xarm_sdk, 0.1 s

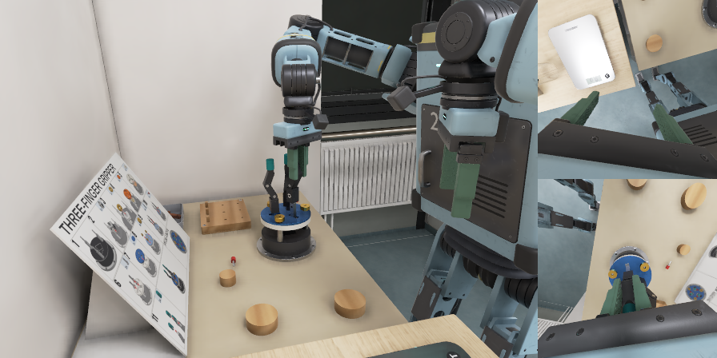R 380 -172 214, 1 -1 -100, 91 42 0, 19. L 291 194 284, 0 0 -100, -57 -82 0, 94. Base. Camera 663 553 473, -26 -91 -33, -96 29 -4
right.set_servo_cartesian([380.0, -172.2, 214.2, 179.8, 0.9, 114.6])
right.set_gripper_position(146)
left.set_servo_cartesian([290.5, 194.0, 283.6, -179.8, -0.1, -34.6])
left.set_gripper_position(729)
base.move(0.0, 0.0, 0.0)

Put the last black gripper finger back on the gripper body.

right.set_servo_cartesian([379.5, -172.3, 208.0, 179.8, 0.8, 114.6])
right.set_gripper_position(0)
left.set_servo_cartesian([290.4, 194.1, 283.8, -179.8, -0.1, -34.6])
